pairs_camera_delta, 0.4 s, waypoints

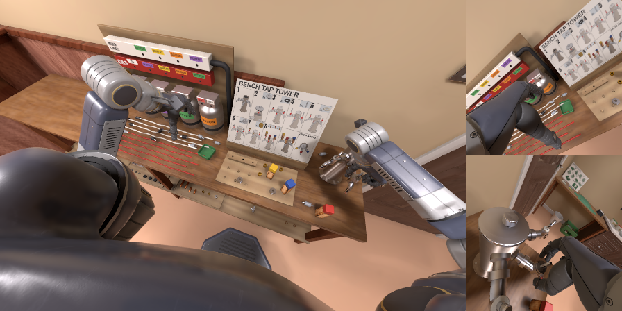R 459 79 574, 0 53 85, 96 22 -14, 43, tips 15 16 124, 24 73 126, 6 74 125, -10 40 64, -22 39 59. L -161 -104 506, 0 53 85, -33 80 -50, 96, tips 15 12 123, 21 -106 124, 4 -106 125, -13 -107 122, -28 -104 102. Base. Camera 1504, 0 -53 -85

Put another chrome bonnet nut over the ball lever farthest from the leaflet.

R: position x=+0 y=-3 z=-2 rotation rx=-0.2 ry=-0.2 rz=+0.0 grip=-4 thumb thumb_x=+0 thumb_y=+4 thumb_z=+0 index index_x=+0 index_y=+0 index_z=+0 middle middle_x=+0 middle_y=+0 middle_z=+0 ring ring_x=+0 ring_y=+0 ring_z=+2 little little_x=+1 little_y=+0 little_z=+1 | L: position x=+1 y=-1 z=+1 rotation rx=+0.0 ry=-0.1 rz=+0.0 | base forward=+0 left=+0 turn_left=+0.0
